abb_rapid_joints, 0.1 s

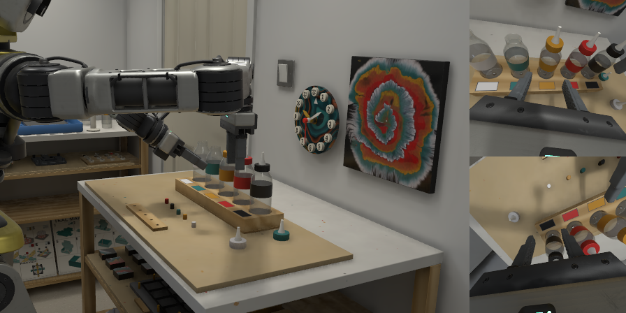R joints 95 46 -90 93 -87 93 68, 483 -228 174, 0 0 -100, 37 93 1, 53. L joints 84 17 -101 108 23 -67 87, 502 -59 139, 76 -33 -57, -40 -92 0, 61. Torso joints 436. Base. Camera -306 -1143 448, 64 74 -21, 76 -65 3
T_ROB_R: MoveAbsJ [94.6,46.4,-90.3,92.7,-86.7,92.6,68.3], vmax, fine, tool0;
T_ROB_R: g_MoveTo 53.0;
T_ROB_L: MoveAbsJ [83.5,17.3,-101.1,108.3,23.3,-66.9,86.9], vmax, fine, tool0;
T_ROB_L: g_MoveTo 60.8;
Set_torso [435.7];
Set_base [0.0,0.0,0.0];

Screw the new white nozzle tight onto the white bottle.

T_ROB_R: MoveAbsJ [92.0,55.1,-90.5,99.7,-88.6,90.5,46.2], vmax, fine, tool0;
T_ROB_L: MoveAbsJ [83.5,17.3,-101.2,108.2,23.3,-66.9,86.9], vmax, fine, tool0;
